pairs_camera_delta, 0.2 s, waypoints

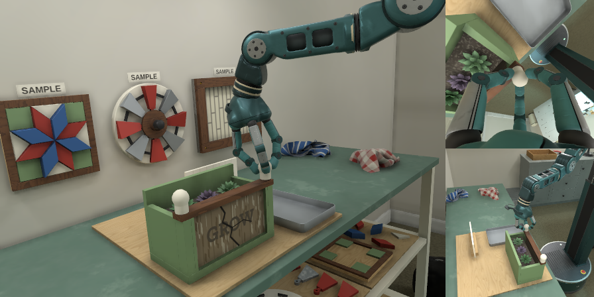R 89 36 706, 30 95 5, 80 -22 -55, 23, tips 0 -20 153, 17 10 152, -17 10 152. Base. Camera 361, -7 -98 -21

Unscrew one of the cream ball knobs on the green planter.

position x=+0 y=-1 z=+0 rotation rx=+0.1 ry=+1.3 rz=+0.3 grip=-15 thumb thumb_x=+0 thumb_y=+9 thumb_z=-4 index index_x=-9 index_y=-5 index_z=-5 middle middle_x=+9 middle_y=-6 middle_z=-5 | base forward=+0 left=+0 turn_left=+0.0
